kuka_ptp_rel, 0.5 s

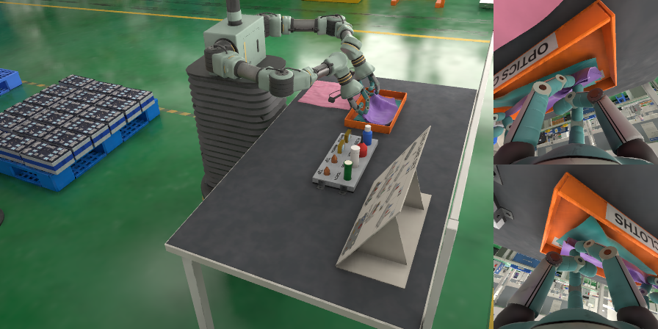R joints 87 21 -89 87 -149 93 132, 654 -73 50, 50 0 -86, 0 100 0, 11, tips 0 24 112, 7 3 146, -8 3 146. L joints 87 27 -89 91 -148 92 130, 653 121 50, 50 0 -86, 0 100 0, 12, tips 0 -25 110, 9 -5 147, -7 0 145. Torso joints 253. Base. Camera 1060 -1712 990, -43 69 -58, 88 47 -9

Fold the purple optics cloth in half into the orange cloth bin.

R: PTP_REL {A1 0.49, A2 0.16, A3 0.00, A4 0.59, A5 1.21, A6 1.27, A7 -0.55}
R: GRIP(7.1)
R: SET_thumb({thumb_x 0.0, thumb_y -0.3, thumb_z -0.9})
L: PTP_REL {A1 0.05, A2 0.08, A3 0.19, A4 0.01, A5 0.56, A6 0.18, A7 -0.25}
L: GRIP(0.0)
L: SET_thumb({thumb_x 0.0, thumb_y 0.1, thumb_z -2.1})
